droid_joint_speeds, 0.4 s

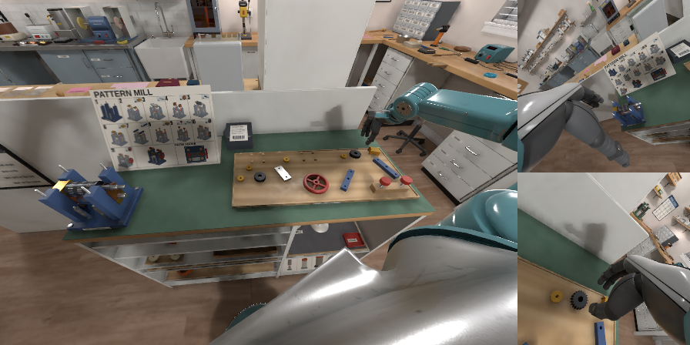R joints 92 98 -97 88 65 -50 45, 396 -679 975, 0 0 -100, 73 -68 0, 38, tips 15 20 124, 24 73 126, 7 74 126. L joints 120 48 -57 109 89 -115 59, 413 230 1322, 0 0 -100, -100 0 0, 96, tips 15 12 123, 21 -106 124, 4 -106 125. Torso joints 327. Base. Head -30 48. Camera 130 -39 1381, 58 -34 -74, -50 -87 0

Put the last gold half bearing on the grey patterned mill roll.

[-0.15, -0.20, -0.11, -0.91, 0.75, 0.41, -0.86, 0.60, 0.000, 0.000, 0.000, 0.000, 0.000, 0.000, 0.000, 0.000, 0.000, 0.00, 0.00, 0.00, 0.00, 0.00, 0.00, 0.00, 0.00, 0.000, 0.000, 0.000, 0.000, 0.000, 0.000, 0.000, 0.000, 0.000, 0.000, 0.000, 0.000, 0.000, 0.00, 0.00]
